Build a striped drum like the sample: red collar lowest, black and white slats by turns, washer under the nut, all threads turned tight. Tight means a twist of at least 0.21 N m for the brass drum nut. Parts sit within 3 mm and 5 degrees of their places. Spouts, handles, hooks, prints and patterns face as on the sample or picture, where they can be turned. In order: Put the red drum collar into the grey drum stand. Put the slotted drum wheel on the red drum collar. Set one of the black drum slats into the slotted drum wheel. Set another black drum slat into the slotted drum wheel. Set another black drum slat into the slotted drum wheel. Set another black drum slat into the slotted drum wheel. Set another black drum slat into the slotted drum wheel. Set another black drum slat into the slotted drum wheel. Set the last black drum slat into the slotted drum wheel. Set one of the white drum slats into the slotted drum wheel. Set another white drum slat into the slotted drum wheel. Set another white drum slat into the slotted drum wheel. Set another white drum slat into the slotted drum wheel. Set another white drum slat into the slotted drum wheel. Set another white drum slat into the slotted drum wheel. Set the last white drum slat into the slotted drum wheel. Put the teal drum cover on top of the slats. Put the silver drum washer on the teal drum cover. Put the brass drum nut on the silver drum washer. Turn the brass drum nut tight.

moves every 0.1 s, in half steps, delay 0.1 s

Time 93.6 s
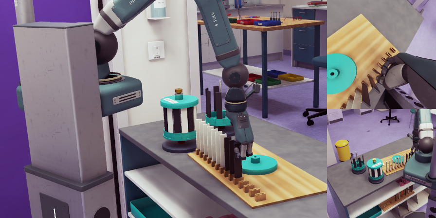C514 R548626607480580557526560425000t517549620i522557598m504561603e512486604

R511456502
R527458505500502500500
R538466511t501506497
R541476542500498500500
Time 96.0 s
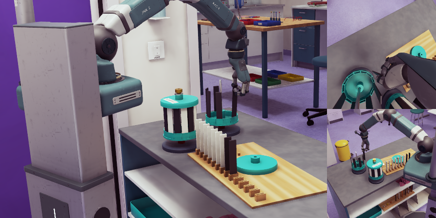C514 R562608727464580548547560436000t518549620i522557598m504560603e506505666

hold
R500500500
hold
hold
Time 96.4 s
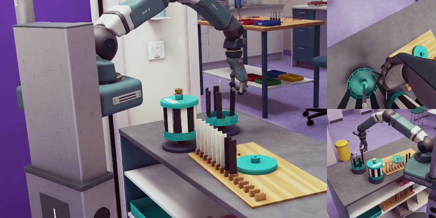C514 R561608730464580548548560436000t518549620i522557598m504560603e506506668

R499506503500498500500
R500510504500496500500
R500510504
R500506500
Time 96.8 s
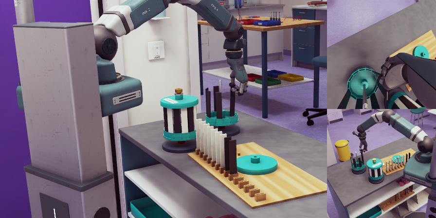C514 R561609731463580548549560437000t518549620i522557598m504560603e506507668

R500506500
R500508500
R499512503
R497514503
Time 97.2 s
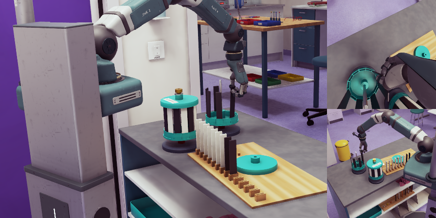C514 R561611731463580548549560437000t518549620i522557598m504560603e506508669

R493516505
R491516505
R493516505
R496516501
